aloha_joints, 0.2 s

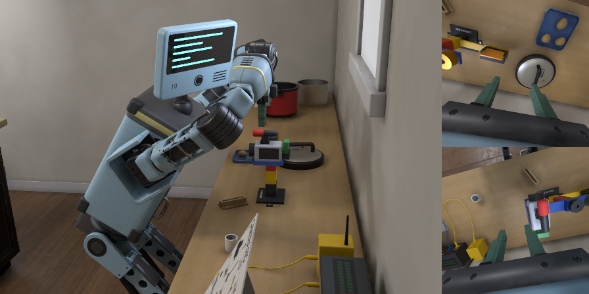R joints 154 28 -76 92 123 -115 76, 419 -123 349, 0 1 -100, 0 100 1, 36. L joints 156 65 -79 115 -67 113 -123, 402 323 300, 21 -1 -98, -1 100 -1, 58. Torso joints 346. Base. Camera 553 -1615 792, -17 93 -33, 99 17 -3
[2.716, 1.128, -1.382, 2.007, -1.164, 1.967, -2.155, 0.53, 2.688, 0.482, -1.319, 1.611, 2.153, -2.011, 1.328, 0.32, 0.346, 0.000, 0.000, 0.000]

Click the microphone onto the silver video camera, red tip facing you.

[2.716, 1.129, -1.382, 2.007, -1.164, 1.967, -2.155, 0.53, 2.704, 0.627, -1.309, 1.768, 2.215, -2.011, 1.353, 0.32, 0.346, 0.000, 0.000, 0.000]
